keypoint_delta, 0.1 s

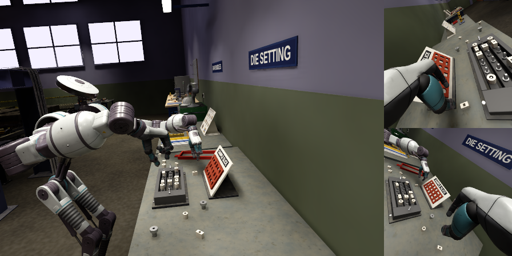R -144 315 899, 14 98 14, 69 -20 69, 16, tips 21 33 153, 23 84 155, 9 54 93. L -13 517 1464, 1 100 -4, -41 4 91, 22, tips 21 -29 153, 22 -88 155, 9 -54 93. Base. Camera 1497, -2 22 98, 100 8 0

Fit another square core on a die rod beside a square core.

R500500500503498503497500497t500500500i500500500m499500500 L530510546497500503505500498t500500500i500501500m500500500 B500500500
